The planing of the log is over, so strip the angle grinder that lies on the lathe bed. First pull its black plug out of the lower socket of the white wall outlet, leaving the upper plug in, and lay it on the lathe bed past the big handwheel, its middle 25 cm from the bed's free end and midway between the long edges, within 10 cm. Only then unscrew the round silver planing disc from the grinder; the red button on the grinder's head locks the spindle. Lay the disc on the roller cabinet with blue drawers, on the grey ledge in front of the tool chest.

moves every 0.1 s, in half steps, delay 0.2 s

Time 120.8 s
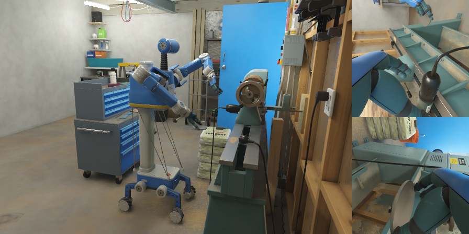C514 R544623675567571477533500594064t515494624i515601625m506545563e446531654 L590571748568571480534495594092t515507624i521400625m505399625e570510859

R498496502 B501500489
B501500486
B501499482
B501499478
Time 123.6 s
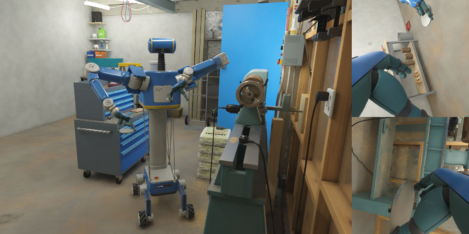C514 R412623654514571431598500520064t516494624i515601625m506545563e344531728 L498571652517571432598495519092t515507624i521400625m505399625e583510726

B505498413
B506498412
B506498411
Rt500531501 B506498411
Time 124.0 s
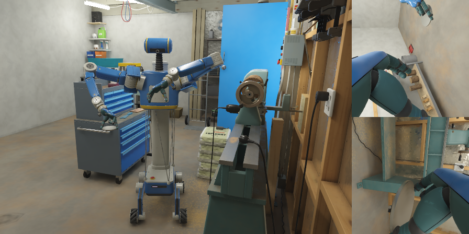C514 R377623673493571430600500491064t516494624i515601625m506545563e334531760 L460571646497571430599495490092t515507624i521400625m505399625e565510696

B505498410
B505498410
B505498411
B506498409
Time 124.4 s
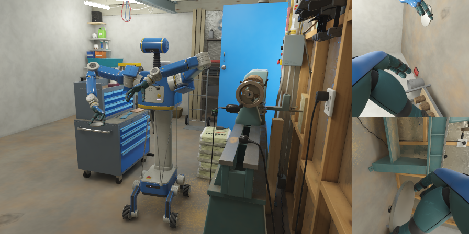C514 R355623695477571433595500468064t516494624i515601625m506545563e333531793 L428571650481571432594495467092t515507624i521400625m505399625e539510672

B506498411
B506498410
B505498411
B505498412
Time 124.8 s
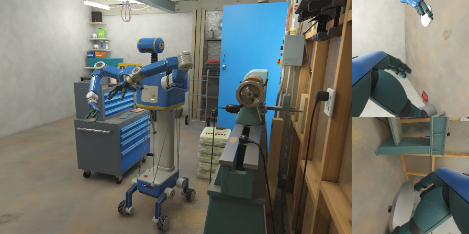C514 R336623726460571442583500444064t516494624i515601625m506545563e341531826 L395571663463571440582495444092t515507624i521400625m505399625e507510654

Rt499531501 B505498412
B505498414
B505498415
B506498417
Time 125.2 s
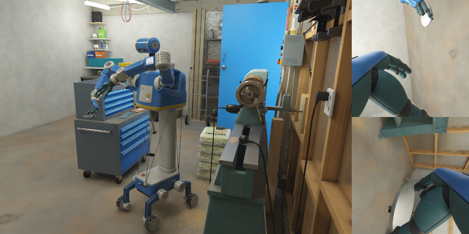C514 R325623764445571455564500423064t515494624i515601625m506545563e357531856 L364571687448571453563495422092t515507624i521400625m505399625e473510647

B506498417
B505499419
B504499423
B504498424
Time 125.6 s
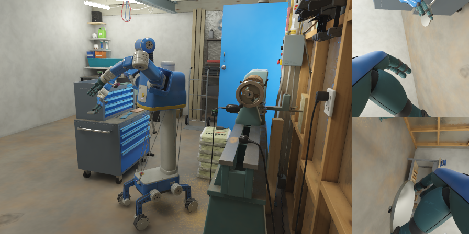C514 R324623793437571468546500411064t515494624i515601625m506545563e378531878 L345571709439571465545495411092t515507624i521400625m505399625e440510647

B505498427
B505499429
B504499431
B504498433
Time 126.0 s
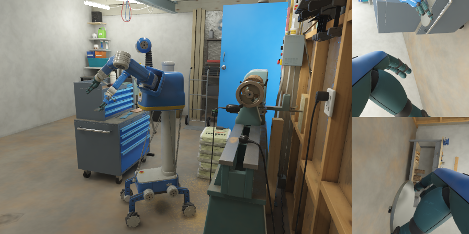C514 R331623823432571483525500403064t515494624i515601625m506545563e401531894 L333571736433571479524495403092t515507624i521400625m505399625e411510655

B504498435
B504499438
B503499441
B503499445
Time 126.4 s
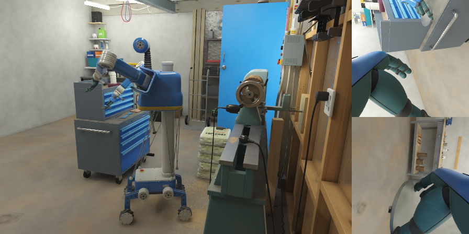C514 R341623847429571496506500400064t515494624i515601625m506545563e424531903 L326571761430571493505495400092t515507624i521400625m505399625e388510667

B503499448
B503499450
B503499454
B503499458
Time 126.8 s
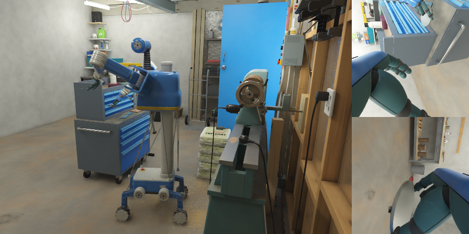C514 R353623865430571507490500401064t515494624i515601625m506545563e444531907 L325571783430571504489495401092t515507624i521400625m505399625e371510679

B503499461
B502499465
B502500467
B502500471
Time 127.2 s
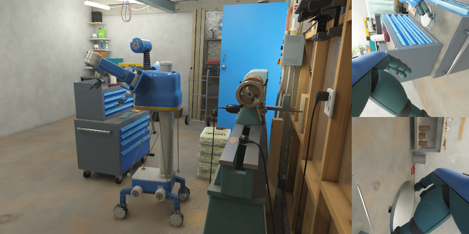C514 R365623878431571516477500403064t515494624i515601625m506545563e459531908 L326571800431571513476495403092t515507624i521400625m505399625e359510691

B502500475
B501499479
B501499482
B501500486
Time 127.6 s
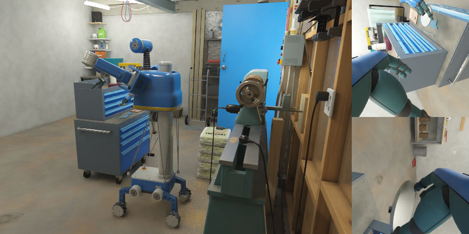C514 R371623884433571521471500404064t515494624i515601625m506545563e468531908 L328571809432571518470495405092t515507624i521400625m505399625e353510698

B501500490
B500500494
hold
hold
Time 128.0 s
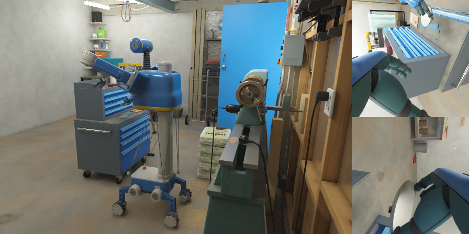C514 R374623887433571523468500405064t515494624i515601625m506545563e473531908 L329571813432571520467495406092t515507624i521400625m505399625e350510702

R500498498
R494506499
R486518502
R469536504
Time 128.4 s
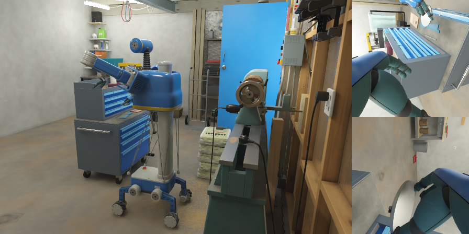C514 R374623887433571523468500405064t515494624i515601625m506545563e472532908 L329571813432571520467495406092t515507624i521400625m505399625e350510702

R456552508
R444566510
R440572514
R438574514
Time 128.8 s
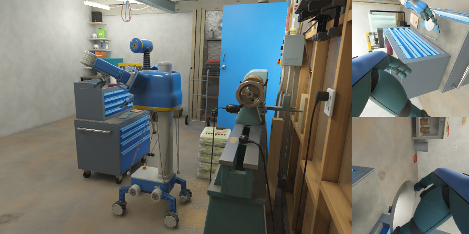C514 R366633889433571523468500405064t515494624i515601625m506545563e462540912 L329571813432571520467495406092t515507624i521400625m505399625e350510702

R442574512
R450568509
R461562507
R473556506
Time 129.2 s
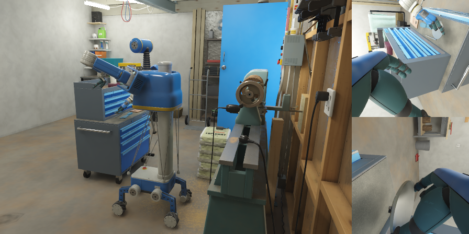C514 R353650892433571523468500405064t515494624i515601625m506545563e449553913 L329571813432571520467495406092t515507624i521400625m505399625e350510702

R479552505
R485548504500500500500
R486540502
R492530501
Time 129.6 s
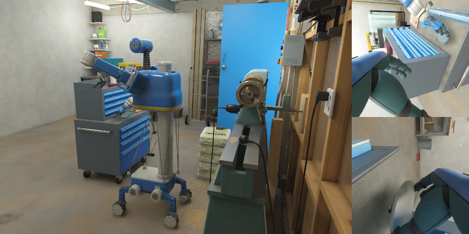C514 R349660893433571523468500405064t515494624i515601625m506545563e443563912 L329571813432571520467495406092t515507624i521400625m505399625e350510702

R494518499
R498506500
hold
hold
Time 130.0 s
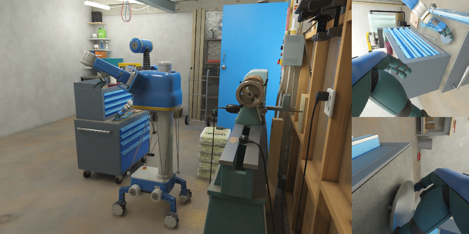C514 R348665893433571522468500405064t515494624i515601625m506545563e440567911 L329571813432571520467495406092t515507624i521400625m505399625e350510702

hold
hold
hold
hold
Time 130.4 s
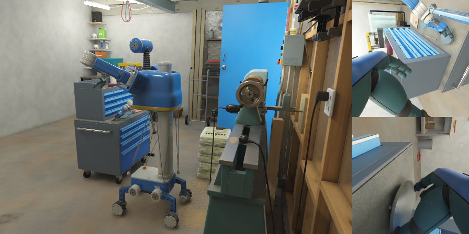C514 R348665894433571523468500405064t515494624i515601625m506545563e440567911 L329571813432571520467495406092t515507624i521400625m505399625e350510702

R502494500
hold
hold
hold
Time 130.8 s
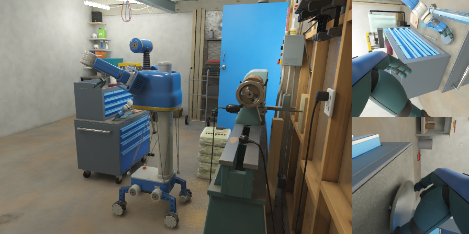C514 R348665894433571523468500405064t515494624i515601625m506545563e440567911 L329571813432571520467495406092t515507624i521400625m505399625e350510702

hold
R501498496
R501502496
R503504496
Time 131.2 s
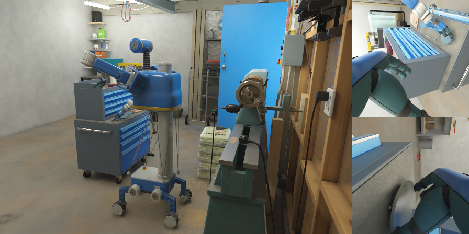C514 R348665894433571523468500405064t515494624i515601625m506545563e440567911 L329571813432571520467495406092t515507624i521400625m505399625e350510702

R502502498
R502502498
hold
R502500498
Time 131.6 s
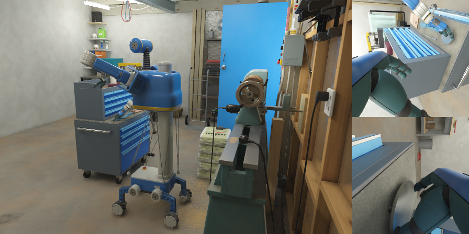C514 R348666894433571523468500405064t514494624i515601625m506545563e440568911 L329571813432571520467495406092t515507624i521400625m505399625e350510702

R502500498
R502502498
hold
R500496498
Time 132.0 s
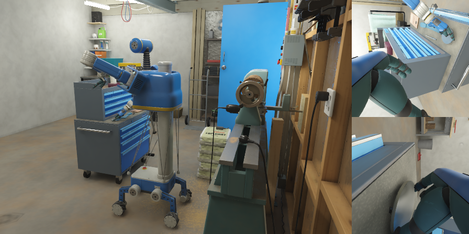C514 R348667894433571523468500405064t513494624i514601625m506545563e440569910 L329571813432571520467495406092t515507624i521400625m505399625e350510702

hold
Rt503531501
R502496498
R502496498
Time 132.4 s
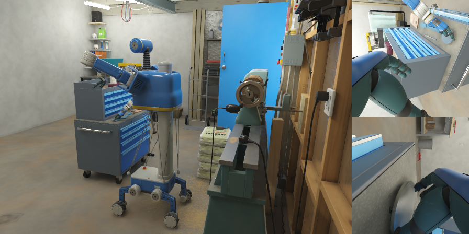C514 R348667894433571522468500405064t513494624i515602625m506545563e440569910 L329571813432571520467495406092t515507624i521400625m505399625e350510702

hold
Rt501517502i501485503
Rt500502500i500499500
Rt500498500i500501500
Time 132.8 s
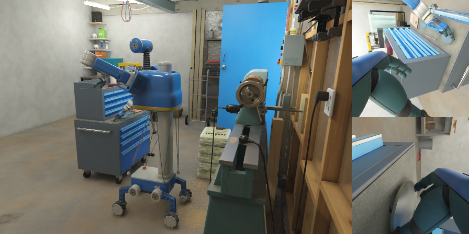C514 R348667894433571523468500405064t514494624i515602625m506545563e440568911 L329571813432571520467495406092t515507624i521400625m505399625e350510702

Rt500496499i500503499
Rt500495499m500499502
Rt501495499i500502499m500499506
Rt501497500i500501500
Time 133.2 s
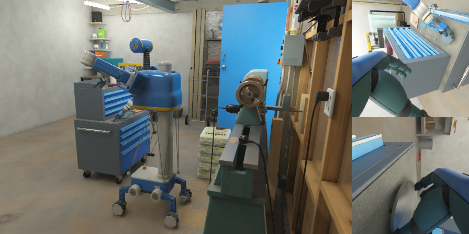C514 R348667894433571523468500405070t514490623i515605624m506544564e440568911 L329571813432571520467495406092t515507624i521400625m505399625e350510702

Rt501500500m500500506
Rm500500505
Rm500500504
hold
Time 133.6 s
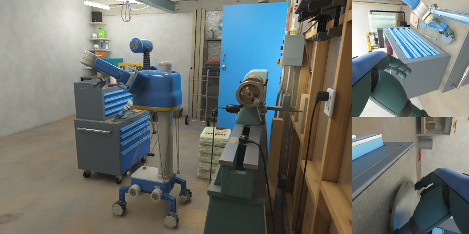C514 R348667894433571523468500405072t515488623i515606623m506543571e440568911 L329571813432571520467495406092t515507624i521400625m505399625e350510702

Rm500500501
Rm500500501
hold
hold
